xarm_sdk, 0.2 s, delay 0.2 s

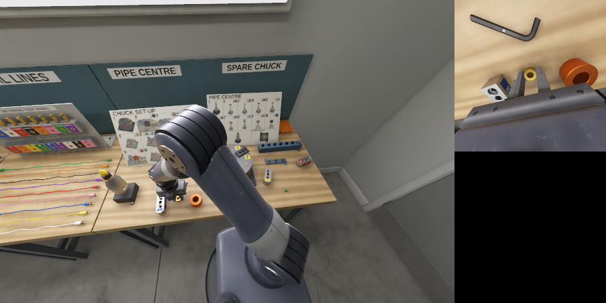R 324 351 17, -1 -1 -100, 3 -100 1, 25. Base. Head -5 50. Camera 17 148 699, 64 -6 -77, -9 -100 0
arm.set_servo_cartesian([323.7, 350.7, 16.5, 179.5, 0.4, 1.6])
arm.set_gripper_position(191)
base.move(0.0, 0.0, 0.0)
head.move(-5.1, 50.1)

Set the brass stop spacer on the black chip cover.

arm.set_servo_cartesian([349.6, 301.4, 69.8, 179.5, 0.4, 1.6])
arm.set_gripper_position(0)
base.move(0.1, 0.0, 0.0)
